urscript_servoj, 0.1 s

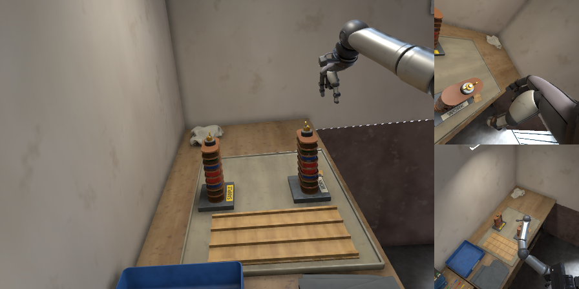R joints 118 19 -107 76 64 -65 3, 252 -656 314, 1 0 -100, -24 -97 0, 44, tips 13 0 105, 13 78 106, 5 36 62, -8 34 55. Torso joints 737. Base. Camera 973 131 622, -38 -84 -38, -89 45 -11
servoj([2.0580, 0.3262, -1.8652, 1.3273, 1.1235, -1.1416, 0.0455])
rq_move(115)
set_thumb([0.013, 0.000, 0.105])
set_index([0.013, 0.078, 0.106])
set_middle([0.005, 0.036, 0.062])
set_ring([-0.008, 0.034, 0.055])
set_torso([0.737])
set_base([0.000, 0.000, 0.0000])

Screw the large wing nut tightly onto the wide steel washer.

servoj([2.0610, 0.3214, -1.8662, 1.3395, 1.1213, -1.1397, 0.0357])
rq_move(114)
set_index([0.013, 0.079, 0.106])
